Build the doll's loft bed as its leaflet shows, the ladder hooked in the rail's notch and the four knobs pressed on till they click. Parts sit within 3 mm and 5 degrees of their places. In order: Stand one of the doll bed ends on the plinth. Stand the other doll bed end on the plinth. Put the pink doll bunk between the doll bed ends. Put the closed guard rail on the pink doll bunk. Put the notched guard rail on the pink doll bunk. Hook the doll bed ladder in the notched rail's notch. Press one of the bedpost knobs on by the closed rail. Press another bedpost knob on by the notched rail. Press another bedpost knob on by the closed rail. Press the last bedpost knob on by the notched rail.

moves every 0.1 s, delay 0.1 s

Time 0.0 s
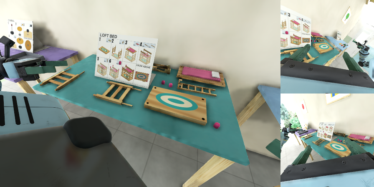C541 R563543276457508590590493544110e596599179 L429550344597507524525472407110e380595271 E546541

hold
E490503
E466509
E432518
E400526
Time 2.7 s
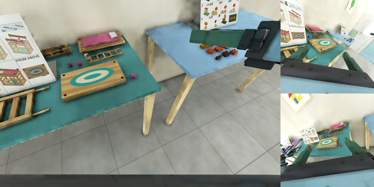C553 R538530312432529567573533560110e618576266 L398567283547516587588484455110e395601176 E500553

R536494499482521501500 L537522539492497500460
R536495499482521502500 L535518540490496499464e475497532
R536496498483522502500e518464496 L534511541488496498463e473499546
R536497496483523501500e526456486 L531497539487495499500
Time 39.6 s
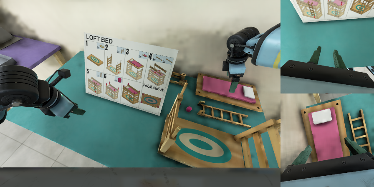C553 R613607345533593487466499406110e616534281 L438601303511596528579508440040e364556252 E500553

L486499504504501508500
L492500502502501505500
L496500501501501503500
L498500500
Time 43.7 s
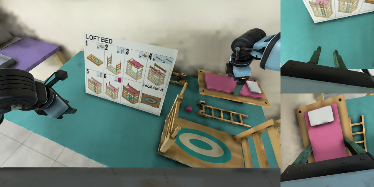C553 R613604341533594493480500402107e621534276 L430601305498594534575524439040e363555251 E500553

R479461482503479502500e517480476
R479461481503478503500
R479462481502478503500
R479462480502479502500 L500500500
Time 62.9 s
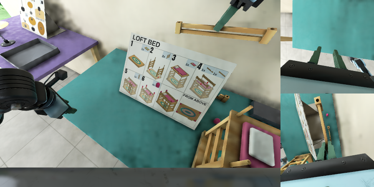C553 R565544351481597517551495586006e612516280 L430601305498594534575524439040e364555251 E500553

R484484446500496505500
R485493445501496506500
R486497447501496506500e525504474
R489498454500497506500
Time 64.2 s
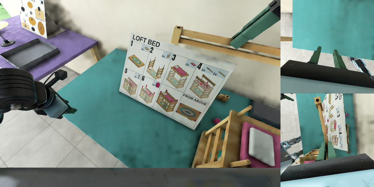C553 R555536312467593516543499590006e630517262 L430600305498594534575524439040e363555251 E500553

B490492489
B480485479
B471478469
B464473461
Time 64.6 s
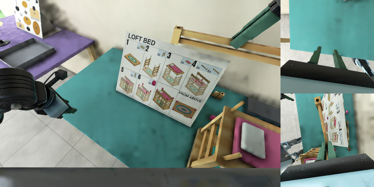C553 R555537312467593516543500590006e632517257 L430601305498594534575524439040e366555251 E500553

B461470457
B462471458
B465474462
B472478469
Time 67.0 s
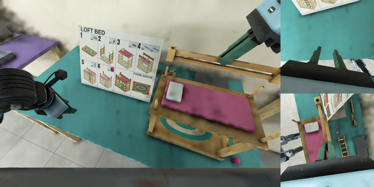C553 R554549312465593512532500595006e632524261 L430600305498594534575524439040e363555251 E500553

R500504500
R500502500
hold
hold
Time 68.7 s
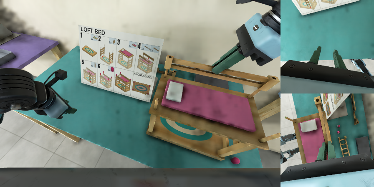C553 R554557313465593512533500595006e633526261 L430600305498594534575524439040e363555251 E500553

R500519500
R500519500
R500517500501500500500
R500514499
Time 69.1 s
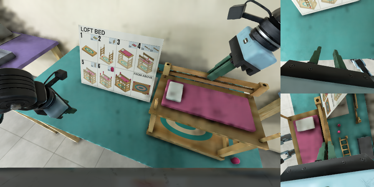C553 R554564313465593512533500595006e633529261 L430600305498594534575524439040e363555251 E500553

R500509499
R500505500
hold
R500501500
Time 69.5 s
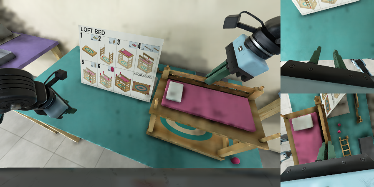C553 R554568313465593513533499595006e634530260 L430600305498594534575524439040e363555251 E500553

hold
hold
R500501500500500500523
hold
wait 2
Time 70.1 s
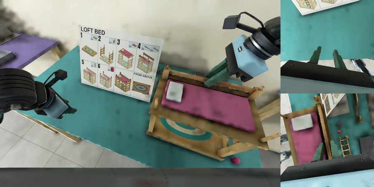C553 R554568313465593513533499595029e634531260 L430600305498594534575524439040e363555251 E500553

hold
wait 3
R502492500
R503484499
R504476499
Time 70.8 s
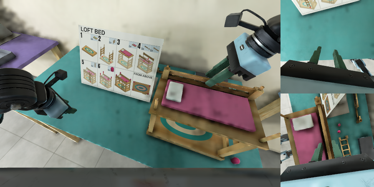C553 R555565312465593513533499595029e634530260 L430600305498594534575524439040e363555251 E500553

R505471498500500500505
R504464499e496485501
R502461499499500500506e494482503
R500461499e493482504
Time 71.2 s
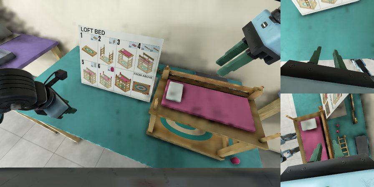C553 R556553312465593513533499595038e634526259 L430600305498594534575524439040e363555251 E500553

R500466500
R500474500
R500484500
R500491500
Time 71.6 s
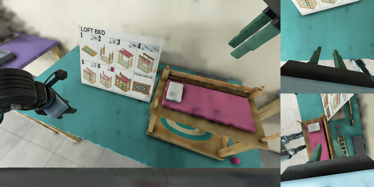C553 R556539312465593512533500595038e631519261 L430600305498594534575524439040e363555251 E500553

R500495500
hold
hold
hold
B503501505
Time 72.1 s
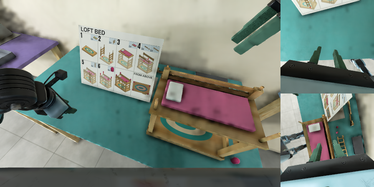C553 R556537312465593512533500595038e630519261 L430600305498594534575524439040e363555251 E500553

B512503519
B522505537
R498501504500500499500 B531508551
B534509556
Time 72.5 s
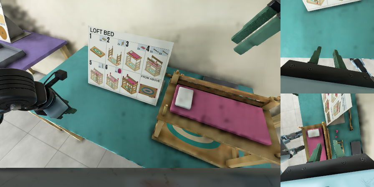C553 R556537312465593512533500595038e630519262 L430600305498594534575524439040e363555251 E500553

R499500501 B532508553
B525506541
B513504522
hold
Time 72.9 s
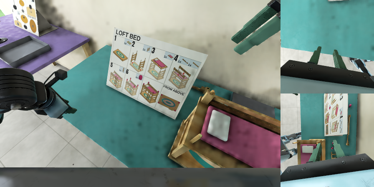C553 R556537312465593512533500595038e631518259 L430601305498594534575524439040e364555251 E500553

hold
hold
hold
hold
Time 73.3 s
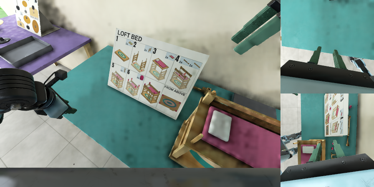C553 R556537312465593512533499595038e630519262 L430600305498594534575524439040e363555251 E500553

hold
hold
R502496500498498499500
R505492501495495499500
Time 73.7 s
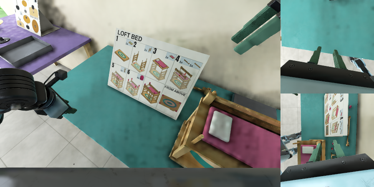C553 R556537312465593512532500595038e630519262 L430600305498594534575524439040e363555251 E500553

R508486501491492498500
R512481501488489497500
R516476502485485497500
R519479505484484497500
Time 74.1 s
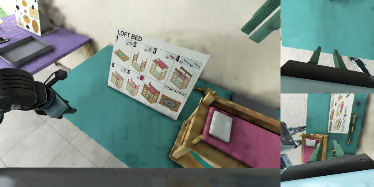C553 R562529312469594490516516597038e624515268 L430600305498594534575524439040e363555251 E500553

R522499513487489498500e485493513
R524522521491496499500e494499506
R522539524497503500500e504512502
R516547523502508501500e512520496
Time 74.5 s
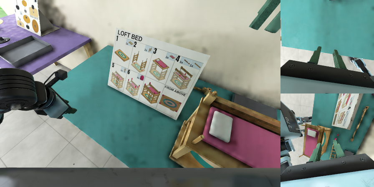C553 R571535320471592475509529595038e621515272 L430600305498594534575524439040e363555251 E500553

R513551523504510502500e514522494
R513551523505511502500
R513551523505511502500
R513550523506510502500
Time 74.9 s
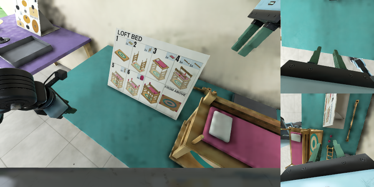C553 R577557330465593485523524594038e626525269 L430600305498594534575524439040e363555251 E500553

R512550523506510502500
R511550523505511502500
R508551525505511502500e502517501
R502550527506510501500
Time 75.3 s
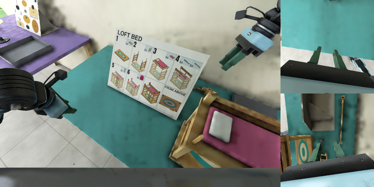C553 R581576338462592496535519592038e628532269 L430600305498594534575524439040e363555251 E500553

R492548528506509499500
R483545529507509498500
R475540529507508498500
R471535528506506497500
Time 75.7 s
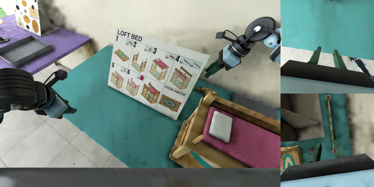C553 R577597350463593509547510588038e625539272 L430600305498594534575524439040e363555251 E500553

R472529524505505497500
R477522519505504497500
R484515513504503498500
R489509508502502499500
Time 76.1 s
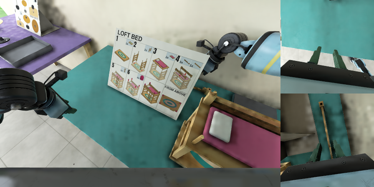C553 R566609360468593518553501585038e616545281 L430600305498594534575524439040e363555251 E500553

R494505504
R497503502
R499501501501500500500
hold
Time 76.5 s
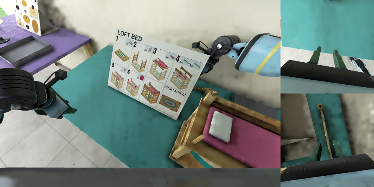C553 R564611361469593519554500584038e615546282 L430600305498594534575524439040e363555251 E500553

hold
hold
R498507502499501500500
R496514503498501501500
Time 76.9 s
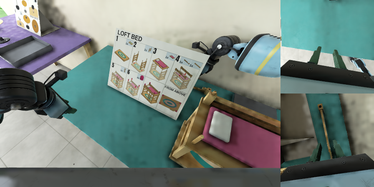C553 R564611362469593520554500584038e614546283 L430600305498594534575524439040e363555251 E500553

R495518504e491506506
R495518504499501501500
R495516503
R496513502
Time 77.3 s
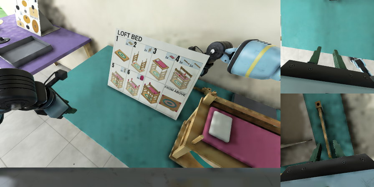C553 R562619363468593518555503583038e611549285 L430601305498594534575524439040e363555251 E500553

R497508502
R498505501
hold
hold
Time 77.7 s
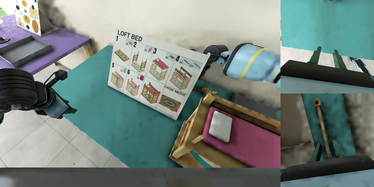C553 R561622363468593518555503583038e609551286 L430601305498594534575524439040e363555251 E500553

hold
R499500500
R498499501500499500462
hold
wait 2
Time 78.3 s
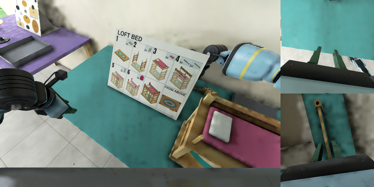C553 R560621364468593518554503584015e609551286 L430601305498594534575524439040e363555251 E500553

hold
hold
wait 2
R500493500
R500485500
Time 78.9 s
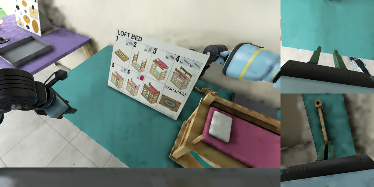C553 R560621364468593518554503584006e609551286 L430601305498594534575524439040e363555251 E500553

R499475502499500499500
R499469503497500499500
R498459506496500499500
R498452507495500498500
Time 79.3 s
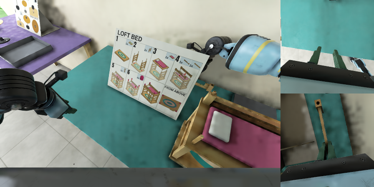C553 R560610365469594515554505584006e608544287 L430601305498594534575524439040e363555251 E500553

R497446508494500497500
R497443508494500497500
R497443508494500497500
R498443508494500497500
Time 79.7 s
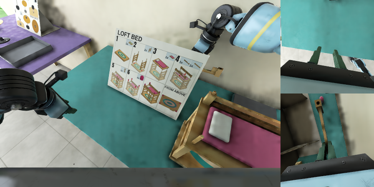C553 R559586368472596508555509583006e598533292 L430601305498594534575524439040e363555251 E500553

R495443505495499497500
R492443500496499498500
R488445492498498498500
R484448483499497499500
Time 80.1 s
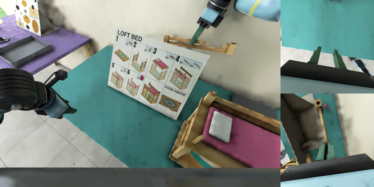C553 R556562369475597501554514583006e586521294 L430601305498594534575524439040e364555251 E500553

R480456474501496500500e513474487
R478464468503496502500
R476472462505495503500
R474477457506495503500
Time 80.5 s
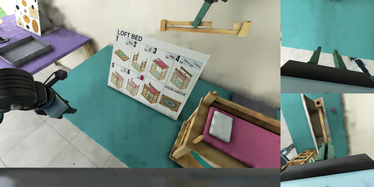C553 R547543358474597502549511586006e594512288 L430600305498594534575524439040e363555251 E500553

R473481456507495503500
R473483457506495504500
R477486463505495504500
R482489470504496503500
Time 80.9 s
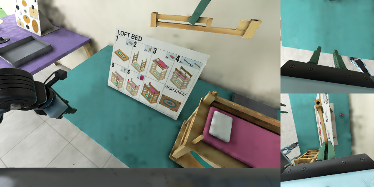C553 R538536342471595509543504590006e603509283 L430600305498594534575524439040e363555251 E500553

R487493479503497502500e507495493
R491495487e504494494
R495497493501499501500
R497499496
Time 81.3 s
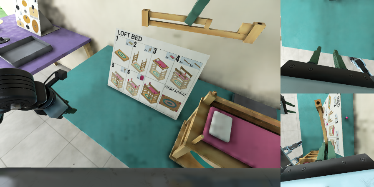C553 R532532332468594513539501592006e606507280 L430600305498594534575524439040e363555251 E500553

R499500498
hold
hold
hold
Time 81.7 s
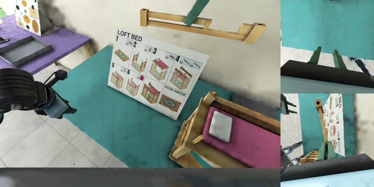C553 R531532331467594513539501592006e607507279 L430601305498594534575524439040e363555251 E500553

B495498497
B485495492
B472491486
B460488481
B451485476
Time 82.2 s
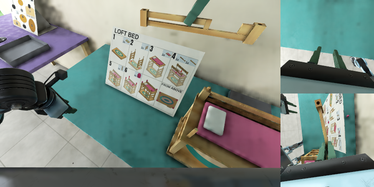C553 R531533331467594512539501592006e607507278 L430601305498594534575524439040e364555250 E500553

B444483473
B440482471
R500499499 B439482470
B441483471
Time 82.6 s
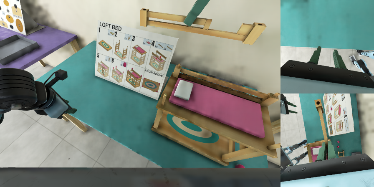C553 R531532331467594513539501592006e607507279 L430601305498594534575524439040e363555251 E500553

B446484473
B453486476
B462488481
B473491487
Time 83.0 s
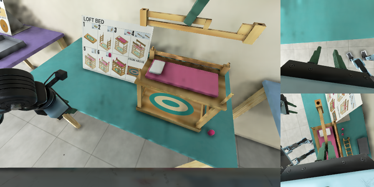C553 R531532331467593513539501592006e606507280 L430600305498594534575524439040e363555252 E500553

B486495493
hold
hold
hold
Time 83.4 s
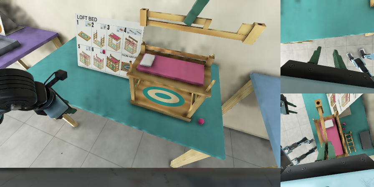C553 R531532331467593513539501592006e606507280 L430601305498594534575524439040e363555251 E500553

hold
hold
hold
hold
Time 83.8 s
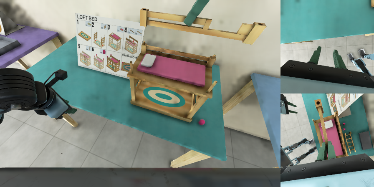C553 R531532331467593513539501592006e606507279 L430601305498594534575524439040e363555251 E500553

R497505496
R494510491500499500500
R489517485500498500500
R486522481500497500500
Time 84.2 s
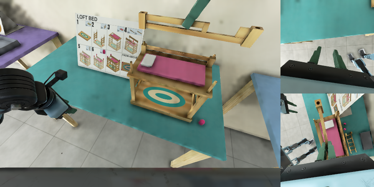C553 R529535328467594513538501592006e608508279 L430601305498594534575524439040e363555251 E500553

R484525479500497500500
R485525480500497500500
R489524485
R494520492
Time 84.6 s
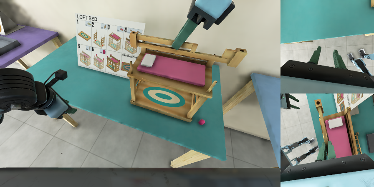C553 R523544321467594512534501594006e608511280 L430601305498594534575524439040e363555251 E500553

R498516497500500500500
R500512499
R500507500
R500504500
